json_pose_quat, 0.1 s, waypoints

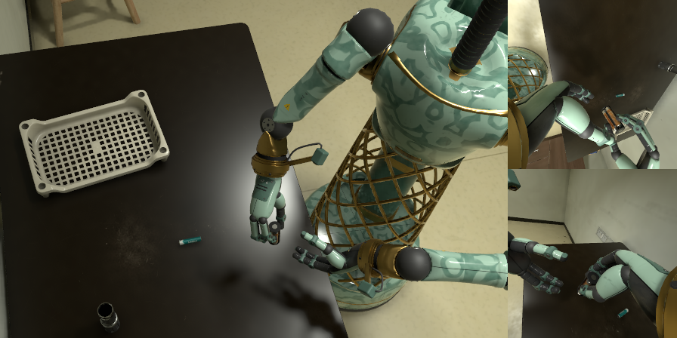R 430 -141 152, 3 42 -91, 100 -7 1, 15, tips 13 26 104, 18 53 105, 4 54 105. L 425 -85 142, 9 -100 0, 0 0 100, 73, tips 13 4 105, 18 -83 105, 4 -82 105. Camera 872 -25 1172, -45 -18 -87, -51 86 9
{"right": {"position": [0.430, -0.141, 0.152], "rotation": [0.144, -0.714, -0.666, -0.158], "gripper": 0.015, "thumb": [0.013, 0.026, 0.104], "index": [0.018, 0.053, 0.105], "middle": [0.004, 0.054, 0.105]}, "left": {"position": [0.425, -0.085, 0.142], "rotation": [0.705, 0.708, 0.030, 0.032], "gripper": 0.073, "thumb": [0.013, 0.004, 0.105], "index": [0.018, -0.083, 0.105], "middle": [0.004, -0.082, 0.105]}}

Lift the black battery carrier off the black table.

{"right": {"position": [0.428, -0.137, 0.152], "rotation": [0.147, -0.716, -0.664, -0.159], "gripper": 0.001, "thumb": [0.014, 0.036, 0.101], "index": [0.017, 0.047, 0.103], "middle": [0.004, 0.050, 0.103]}, "left": {"position": [0.426, -0.086, 0.142], "rotation": [0.704, 0.709, 0.028, 0.033], "gripper": 0.074}}
